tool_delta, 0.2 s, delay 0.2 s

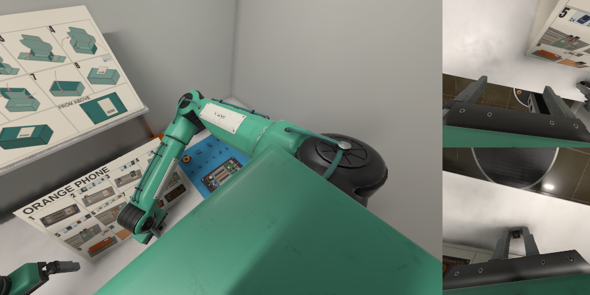R -244 673 94, 0 100 0, -46 0 -89, 26. L -454 534 -63, 0 100 0, 73 0 68, 110. Base. Head -42 53. Camera 687, 0 80 60, 100 0 0

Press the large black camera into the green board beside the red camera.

R500500501500500500474 L500500500500500500500 B500500500
